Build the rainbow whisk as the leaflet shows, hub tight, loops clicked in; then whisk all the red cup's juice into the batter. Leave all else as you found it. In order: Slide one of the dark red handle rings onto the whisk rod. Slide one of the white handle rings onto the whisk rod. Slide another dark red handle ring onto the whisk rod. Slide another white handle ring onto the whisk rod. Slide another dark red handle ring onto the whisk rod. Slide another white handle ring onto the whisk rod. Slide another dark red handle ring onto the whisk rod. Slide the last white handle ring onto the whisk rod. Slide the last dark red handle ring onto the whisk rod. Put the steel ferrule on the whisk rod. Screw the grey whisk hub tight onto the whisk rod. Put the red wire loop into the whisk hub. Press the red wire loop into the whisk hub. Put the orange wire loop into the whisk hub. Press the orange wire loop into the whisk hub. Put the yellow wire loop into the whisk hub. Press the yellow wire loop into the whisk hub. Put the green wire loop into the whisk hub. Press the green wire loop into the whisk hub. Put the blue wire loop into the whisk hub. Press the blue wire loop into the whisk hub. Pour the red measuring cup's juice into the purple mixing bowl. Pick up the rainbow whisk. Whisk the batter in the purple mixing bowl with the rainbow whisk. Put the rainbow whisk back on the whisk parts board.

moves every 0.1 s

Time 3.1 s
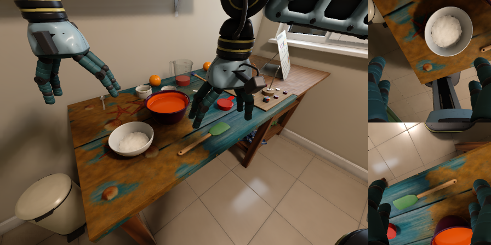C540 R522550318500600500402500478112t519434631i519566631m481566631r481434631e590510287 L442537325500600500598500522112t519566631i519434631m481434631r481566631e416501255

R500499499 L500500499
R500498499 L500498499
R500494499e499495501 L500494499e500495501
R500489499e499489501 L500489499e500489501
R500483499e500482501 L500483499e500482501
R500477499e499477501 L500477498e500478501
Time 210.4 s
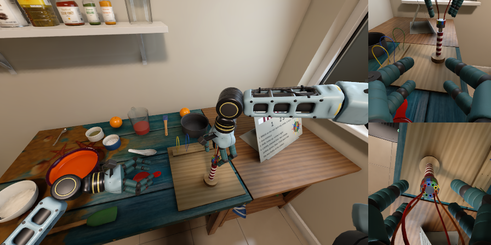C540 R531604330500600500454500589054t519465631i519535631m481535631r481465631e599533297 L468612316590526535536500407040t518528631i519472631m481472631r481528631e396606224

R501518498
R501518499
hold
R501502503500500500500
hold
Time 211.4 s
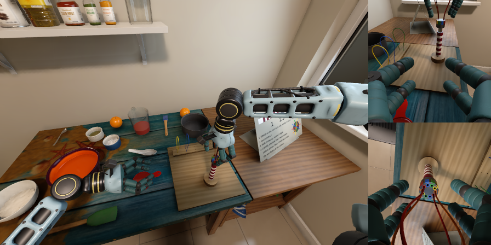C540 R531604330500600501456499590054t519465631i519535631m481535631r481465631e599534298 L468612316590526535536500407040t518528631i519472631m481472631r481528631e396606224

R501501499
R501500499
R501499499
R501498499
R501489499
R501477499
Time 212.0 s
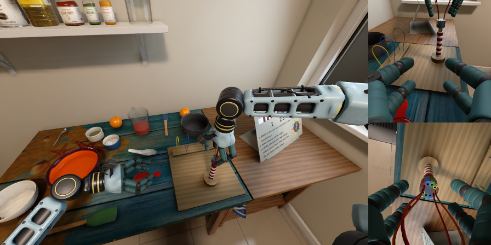C540 R531603330500600501456499590054t519465631i519535631m481535631r481465631e599533297 L468612316590526535536500407040t518528631i519472631m481472631r481528631e396606224

R500461499e501487494
R500448499e499483493
R500439499500498500500e497480492
R499437500499495500500
R488455510499485500500
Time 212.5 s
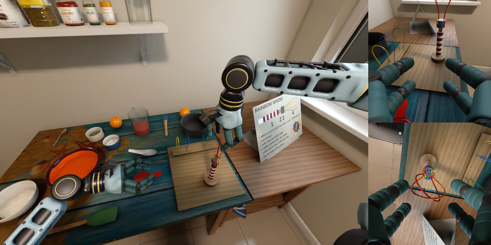C540 R531581330499600501454499589054t519465631i519535631m481535631r481465631e599527294 L468612316590526535536500407040t518528631i519472631m481472631r481528631e396606224

R476480523499474499500
R464506535500467499500
R458523541500464500500e452504531
R456532544501464500500
R456536544501464500500
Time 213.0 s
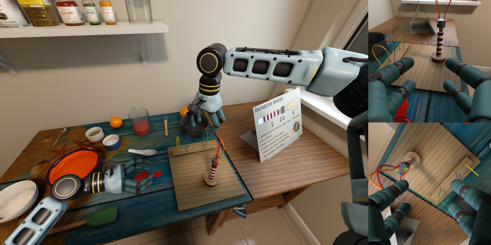C540 R517582345500600499419501559054t519465631i519535631m481535631r481465631e582526304 L468612316590526535537500407040t518528631i519472631m481472631r481528631e396606223

R456536543501464501500
R456537543501463501500
R458539542501463501500e437531517
R461544539502464500500e435534511
R471550529502468501500e449536506
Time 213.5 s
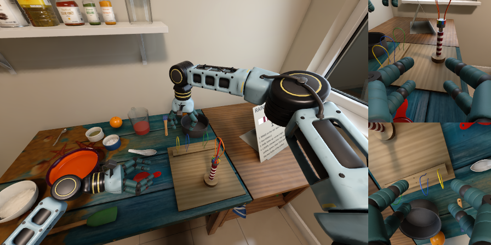C540 R498598364501600498400501507054t519465631i519535631m481535631r481465631e555538314 L469612316590526535537500407040t518528631i519472631m481472631r481528631e396606223

R482555517502473501500e466536503
R493550507502480501500
R499540502502487500500
R501524500502493500500
hold
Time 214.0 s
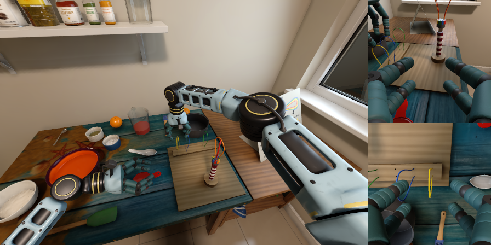C540 R493618369501600499402501479054t519465631i519535631m481535631r481465631e546550315 L469612315590526535536500407040t518528631i519472631m481472631r481528631e396606223

hold
hold
hold
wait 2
R502507499499500503500t500505500i500495500m500495500r500505500
R503514500498500506500
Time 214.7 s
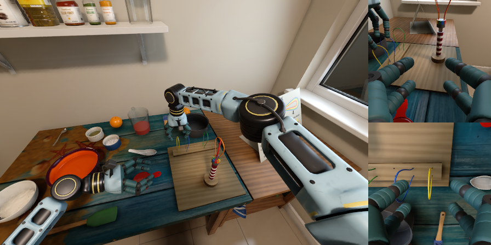C540 R493619369500600500403500478052t519466631i519535631m481534631r481466631e547551315 L469612316590526535536500407040t518528631i519472631m481472631r481528631e396606223

R503518500498500507500t500505500i500495500m500495500r500505500
R502516500499500505500t500505500i500495500m500495500r500505500
R501511499500500503500t500505500i500495500m500495500r500505500
Rt500505500i500495500m500495500r500505500
Rt500505500i500495500m500495500r500505500
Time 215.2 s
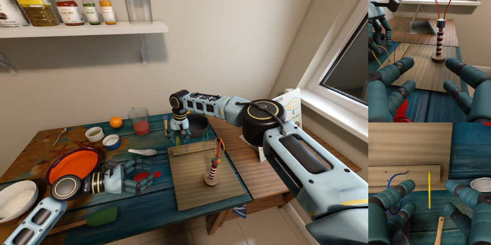C540 R494625369493600498403493478037t519474631i519527631m481527631r481473631e549554315 L469612315590526535536500407040t518528631i519472631m481472631r481528631e396606223

Rt500505500i500495500m500495500r500505500
Rt500505500i500495500m500495500r500505500
Rt500505500i500495500m500495500r500505500
Rt500505500i500495500m500495500r500505500
Rt500505500i500495500m500495500r500505500
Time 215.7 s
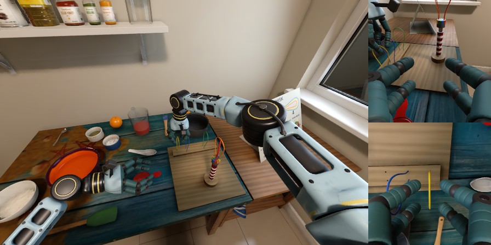C540 R494625369493600498403493478022t519482631i519520631m481520631r481480631e549554315 L469612315590526535536500407040t518528631i519472631m481472631r481528631e396606223

Rt500505500i500495500m500495500r500505500
Rt500505500i500495500m500495500r500505500
Rt500505500i500495500m500495500r500505500
Rt500505500i500495500m500495500r500505500
Rt500505500i500495500m500495500r500505500
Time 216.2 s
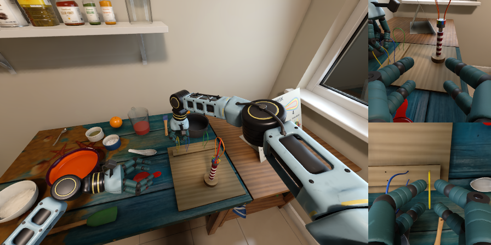C540 R494625369493600498403493478007t519490631i519513631m481513631r481487631e549554315 L469612315590526535536500407040t518528631i519472631m481472631r481528631e396606223

Rt500505500i500495500m500495500r500505500
Rt500505500i500495500m500495500r500505500
Ri500495500m500495500r500505500
Rt500502499i500498499m500498499r500501499
Rt500504498i500495497m500495497r500504498
hold
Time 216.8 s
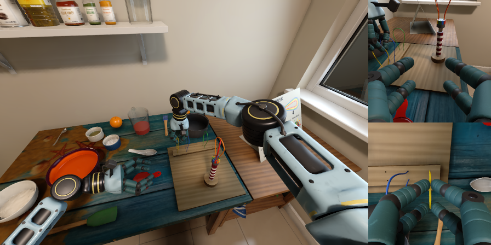C540 R494625369493600498403493478000t519494631i519509631m481508631r481493631e549554315 L469612316590526535536500407040t518528631i519472631m481472631r481528631e396606223

hold
hold
R501492498
R502483498
R503472498
R503462497500500499500e502479499
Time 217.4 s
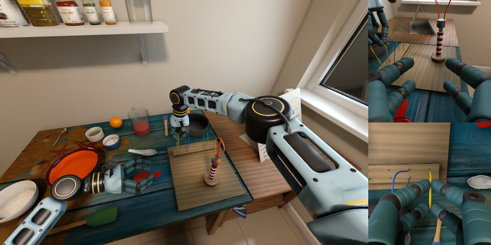C540 R494619369493600498403493478000t519494631i519509631m481508631r481493631e551552315 L469612315590526535536500407040t518528631i519472631m481472631r481528631e396606223

R503449497500500498500
R503436496
R504428495500500498500
R504424494501500498500e496467493
R504423494501500497500e490467490
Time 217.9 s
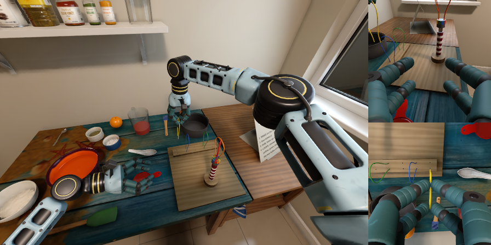C540 R495590368496600500403496478000t519494631i519509631m481508631r481493631e552539314 L469612315590525535536500407040t518528631i519472631m481472631r481528631e396606223

R504423494e484469490
R505423493500499498500e481472488
R507426490500497498500e481472486
R517434481500490498500
R527445471500482498500
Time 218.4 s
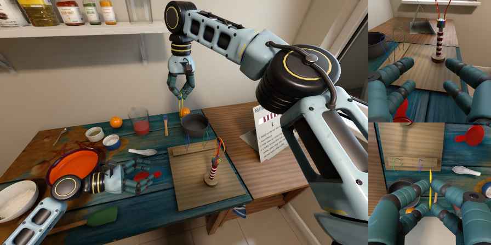C540 R499558363499600500404499471000t519494631i519509631m481508631r481493631e548525308 L469612316590525535536500407040t518528631i519472631m481472631r481528631e396606223

R538463460500474498500
R546480454500469499500
R549494452500466499500e571497488
R547500453499466500500e564503486
R538502461499472499500
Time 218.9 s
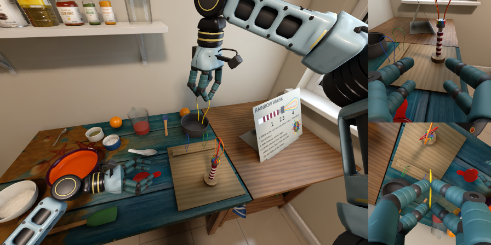C540 R518550344500600501428501431000t519494631i519509631m481508631r481493631e575520303 L468612316590526535536500407040t518528631i519472631m481472631r481528631e396606223

R528502470499479500500
R516501482499487499500
hold
hold
R500500499499500500500
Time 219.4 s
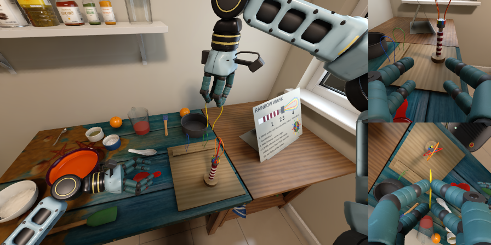C540 R523551338500600501439501421000t519494631i519509631m481508631r481493631e585521300 L468612316590526535536500407040t518528631i519472631m481472631r481528631e396606224

hold
R501500498
R506500494
R511500488t500504498m500497499r500503499
R516500483
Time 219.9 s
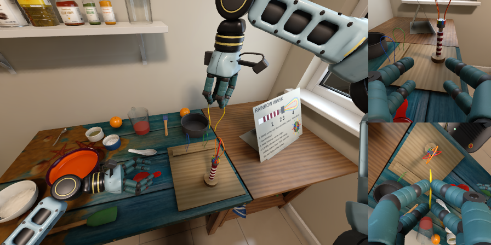C540 R526551336500600500439500421000t519494631i519509631m481508631r481493631e587522300 L468612316590526535536500407040t518528631i519472631m481472631r481528631e396606223

R519499480
R518499481
R515500484
R509502490
R504504495
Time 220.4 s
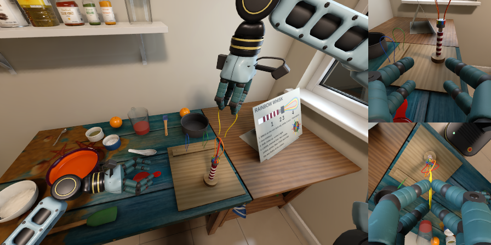C540 R532551329500600500439500421000t519495631i519509631m481508631r481493631e594524296 L468612316590526535536500407040t518528631i519472631m481472631r481528631e396606224

R501511498
R500519499e504504500
R499529499e505507500
R499536499499500499500
R499540499
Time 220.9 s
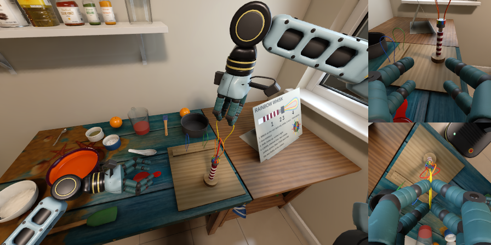C540 R531563329501600500439500421000t519495631i519509631m481508631r481493631e596527296 L468612316590526535536500407040t518528631i519472631m481472631r481528631e396606224

R499540500
R500534500
R500526499
R500515498
hold
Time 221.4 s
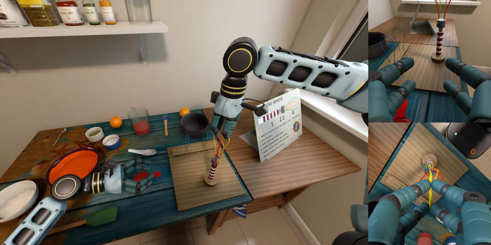C540 R531575329501600499439500421000t519495631i519509631m481508631r481493631e598532297 L468612316590526535536500407040t518528631i519472631m481472631r481528631e396606224

hold
hold
R501506499
R501512500
R501514500500499501500
R501513500e503502499
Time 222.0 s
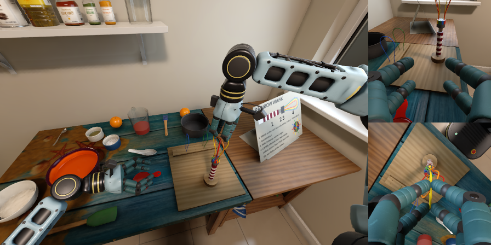C540 R531579330501600499439500420000t519495631i519509631m481508631r481493631e599534297 L468612316590526535536500407040t518528631i519472631m481472631r481528631e396606224

R501511499
R501509499
R500506498
hold
hold
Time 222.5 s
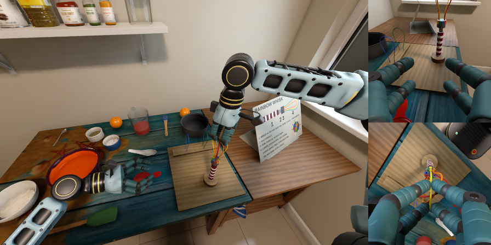C540 R532583330500600499440499420000t519495631i519509631m481508631r481493631e600535297 L468613316590526535536500407040t518528631i519472631m481472631r481528631e396606224

hold
Rt500502499i500496499m500497499
R500499499t500501500i500499500m500499500r500501500
R500498499t500499500i500501500m500501500r500499500
Rt500497500i500503500m500503500r500497500
Rt500495500i500505500m500505500r500495500
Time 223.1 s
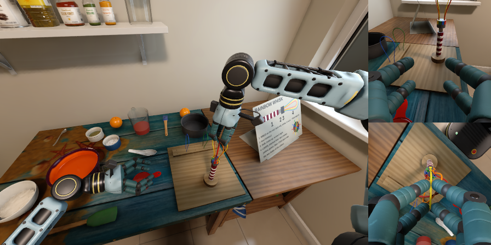C540 R531583330500600499440499420002t519493631i519511631m481510631r481492631e600535297 L468613316590526535536500407040t518528631i519472631m481472631r481528631e396606224

Rt500482500i500516500m500516500r500484500
Rt500473500i500525500m500525500r500475500
Rt500478500i500519500m500520500
hold
hold
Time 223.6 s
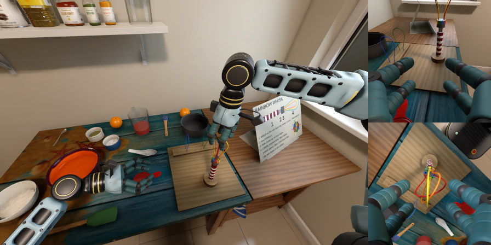C540 R531583330500600499440499420051t519466631i519533632m481533631r481467631e600535297 L468613316590526535536500407040t518528631i519472631m481472631r481528631e396606224

Rm500502500
hold
R500502499
R500512499
R500523499501503500500
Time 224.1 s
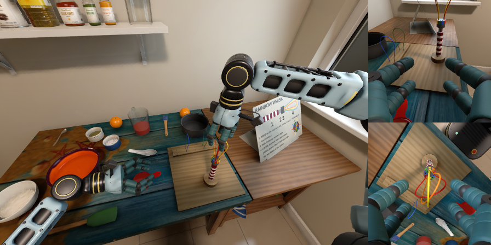C540 R531584330500600499440499420053t519465631i519534631m481534631r481465631e600535297 L468613316590526535536500407040t518528631i519472631m481472631r481528631e396606224

R500529499501518500500
R500529498501536500500
R500523498501552500500e501503500
R500517498501561500500
R500512499500564500500
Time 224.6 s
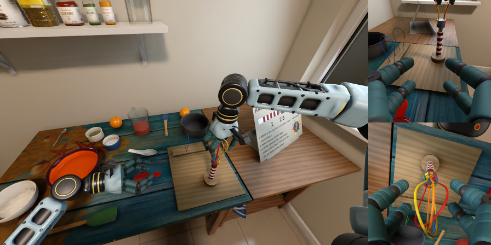C540 R531595329500600500407501464053t519465631i519535631m481535631r481465631e600538297 L468612316590526535536500407040t518528631i519472631m481472631r481528631e396606224

R500511499500565501500e499498500
R500511499500564501500
R500511499500561500500
R500514499500544500500
R501517499500525500500
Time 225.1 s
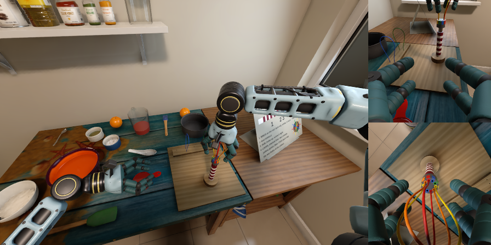C540 R531601330500600500415500553053t519465631i519535631m481535631r481465631e600538298 L468612316590526535536500407040t518528631i519472631m481472631r481528631e396606224

R501519499500510500500
R501518499
R501516498500501500500
hold
R502515501
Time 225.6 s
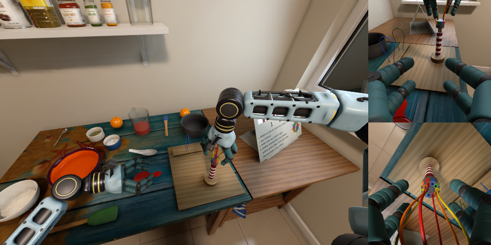C540 R531604331500600501420499561053t519465631i519535631m481535631r481465631e601540300 L468612317590525535536500407040t518528631i519472631m481472631r481528631e396606225

hold
hold
R502504500
R502491500
R501472501e499488497
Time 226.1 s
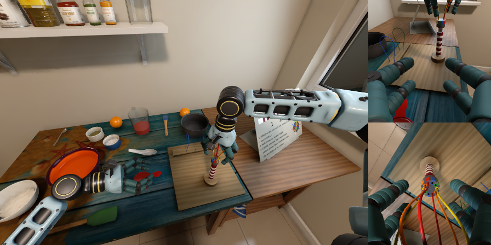C540 R531603330500600500421500561053t519465631i519535631m481535631r481465631e601539298 L468612316590526535536500407040t518528631i519472631m481472631r481528631e396606224

R501451500e499482495
R500437497e498478494
R500435498500498500500e495479496
R499444507500492500500e490481500
R499459519500486500500
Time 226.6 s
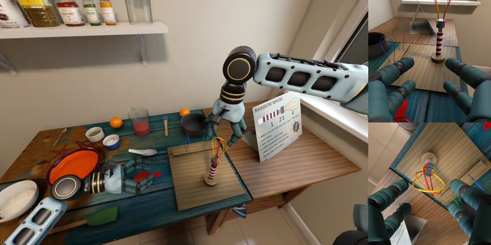C540 R531577332500600500417500556053t519465631i519535631m481535631r481465631e599531296 L468612316590526535536500407040t518528631i519472631m481472631r481528631e396606224

R498487536500480499500
R498514549500477499500
R498532556500475500500
R498538559501475500500e472514523
R498539559501475500500e469515522
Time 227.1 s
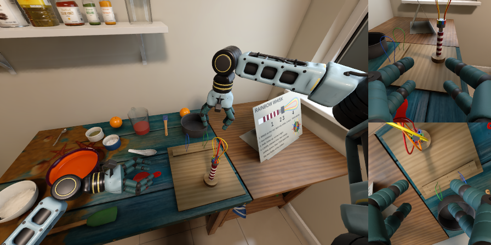C540 R530585354500600499403500524053t519465631i519535631m481535631r481465631e590533303 L468612316590526535537500407040t518528631i519472631m481472631r481528631e396606223

R498539559502475500500e465517522
R498542556502475500500
R498545551502475500500
R499552537502478500500
R500555521502482500500
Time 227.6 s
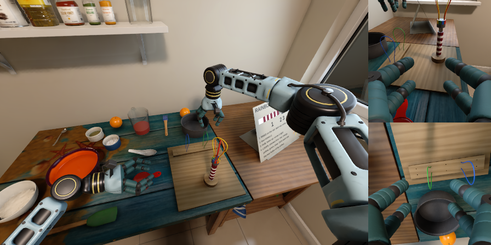C540 R530605376500600499401500489053t519465631i519535631m481535631r481465631e574543312 L469612315590526535537500407040t518528631i519472631m481472631r481528631e396606223

R501549509502487500500
R501537502502491500500
R500521499
R500509499
hold
